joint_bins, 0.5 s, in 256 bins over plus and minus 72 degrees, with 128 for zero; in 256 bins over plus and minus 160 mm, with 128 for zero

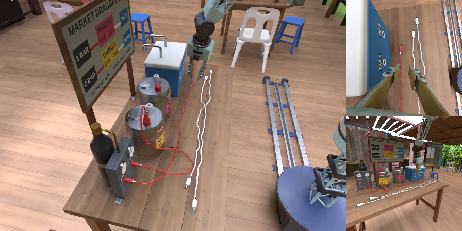R joints 10 56 94 -31 27 118, 883 -223 151, 8 -24 -97, -98 17 -12, 34. Torso joints 269. Camera 774 881 851, 16 -72 -68, -98 -22 1

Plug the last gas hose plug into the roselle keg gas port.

128 140 121 75 140 166 50 128
